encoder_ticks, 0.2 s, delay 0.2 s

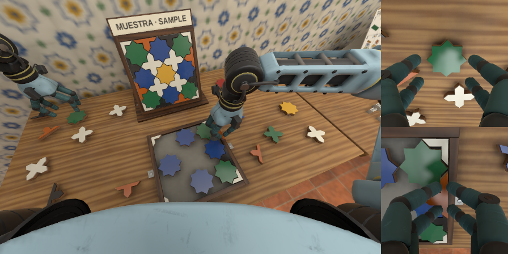R joints 108 42 -98 127 -77 86 -26, 347 -97 67, 0 0 -100, 34 -94 0, 5, tips 19 -11 130, 19 10 131, -19 11 130, -19 -10 130. L joints 96 81 -88 90 -89 97 -62, 448 484 65, 0 0 -100, 31 -95 0, 62, tips 19 39 131, 19 -39 131, -19 -39 131, -19 39 131. Torso joints 572. Base. Head 0 57. Camera 124 5 439, 54 0 -84, 0 -100 0
3273,2529,938,3497,1170,3023,1748,5,19,-11,130,19,10,131,-19,11,130,-19,-10,130,3137,2965,1045,3072,1033,3156,1339,62,19,39,131,19,-39,131,-19,-39,131,-19,39,131,572,0,0,2048,2047,2700

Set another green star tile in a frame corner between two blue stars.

3273,2524,938,3493,1171,3024,1750,0,19,-3,127,19,-3,125,-19,-1,125,-19,1,125,3136,2965,1045,3068,1034,3154,1334,63,19,40,131,19,-39,131,-19,-39,131,-19,39,131,572,0,0,2047,2045,2700
